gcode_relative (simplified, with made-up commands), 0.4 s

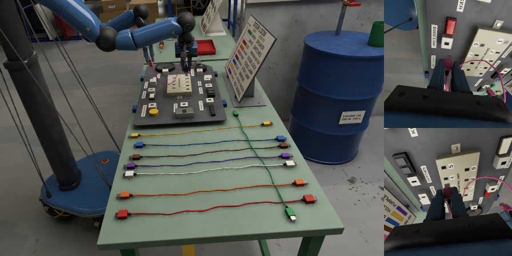R 635 -193 160, 0 31 -95, -99 10 3, 18. L 478 -34 155, 5 -30 -95, 98 -15 10, 18. Base. Camera 464 -1370 634, 13 82 -56, 98 -18 -4

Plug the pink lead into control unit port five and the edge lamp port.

T1 G91 G1 X-1.3 Y-17.9 Z-21.3 A12.6 B-2.4 C-1.8 S0.0
T2 G91 G1 X-0.7 Y10.5 Z-16.1 A-14.8 B6.8 C-0.8 S0.0
